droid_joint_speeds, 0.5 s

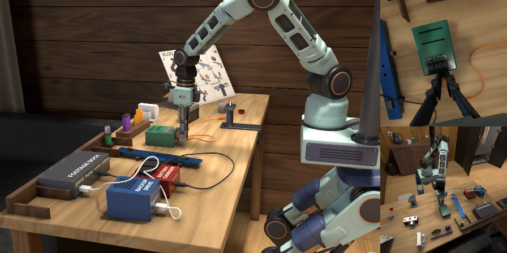R joints -37 38 -46 109 37 46 149, 506 8 39, 5 -1 -100, 3 -100 1, 13. Torso joints 242. Base. Camera 143 1332 506, 24 -92 -30, -97 -25 -1

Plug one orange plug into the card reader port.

[-0.01, 0.05, -0.03, -0.06, 0.00, 0.07, 0.12, 0.95, 0.000, 0.000, 0.000, 0.000]
